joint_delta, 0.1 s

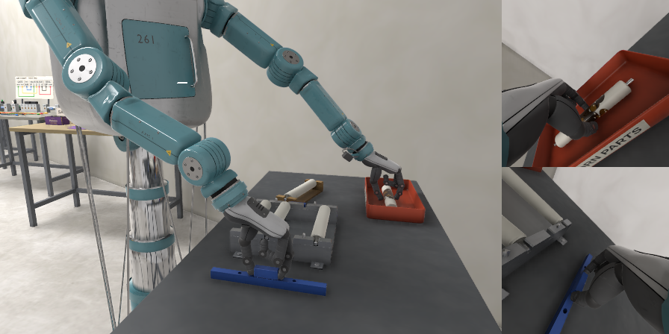R joints 42 3 -38 30 39 -30 -17, 569 -121 31, 0 0 -100, 90 43 0, 24, tips 15 20 124, 16 72 125, 6 45 63. L joints 53 29 -106 27 23 -17 100, 560 454 24, 12 8 -99, -88 -45 -14, 16, tips 15 -25 124, 16 -69 125, 7 -45 63. Torso joints 522. Base. Camera 933 -566 359, -65 72 -24, 74 67 0

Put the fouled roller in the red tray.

R501500500498500500499485t503528492i503472491m500500500 L502504501508498496501501t500500500i500500500m500500500 B500500500
